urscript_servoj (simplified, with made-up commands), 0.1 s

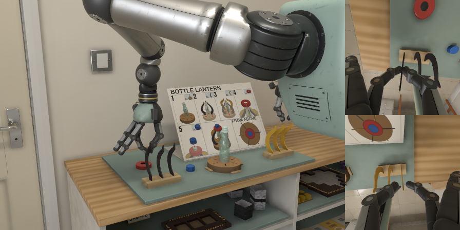R joints 122 45 -131 108 -70 15 -123, 508 -304 166, -2 -4 -100, 0 -100 4, 15, tips 0 -18 145, 23 101 131, 0 15 147, -23 101 131. L joints 117 45 -129 107 -69 12 -122, 505 297 135, -3 4 -100, 1 -100 -4, 0, tips 0 7 144, 23 -97 134, 0 -7 146, -23 -97 134. Torso joints 786. Base. Camera -399 685 458, 86 -46 -22, -47 -88 -1
right: servoj([2.1284, 0.7880, -2.2869, 1.8770, -1.2196, 0.2670, -2.1447])
right: rq_move(224)
right: set_thumb([0.000, -0.018, 0.145])
right: set_index([0.023, 0.101, 0.131])
right: set_middle([0.000, 0.015, 0.147])
right: set_ring([-0.023, 0.101, 0.131])
left: servoj([2.0404, 0.7831, -2.2600, 1.8723, -1.1992, 0.2095, -2.1233])
left: rq_move(255)
left: set_thumb([0.000, 0.007, 0.144])
left: set_index([0.023, -0.097, 0.134])
left: set_middle([0.000, -0.007, 0.146])
left: set_ring([-0.023, -0.097, 0.134])
set_torso([0.786])
set_base([0.000, 0.000, 0.0000])

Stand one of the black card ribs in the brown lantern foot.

right: rq_move(225)
right: set_index([0.023, 0.103, 0.129])
right: set_middle([0.000, 0.015, 0.146])
right: set_ring([-0.023, 0.103, 0.129])
left: servoj([2.1116, 0.7825, -2.2245, 1.8743, -1.2708, 0.2804, -2.1083])
left: set_thumb([0.000, -0.014, 0.131])
left: set_index([0.023, -0.091, 0.139])
left: set_middle([0.000, 0.026, 0.124])
left: set_ring([-0.023, -0.091, 0.138])
set_base([0.000, 0.000, -0.0003])
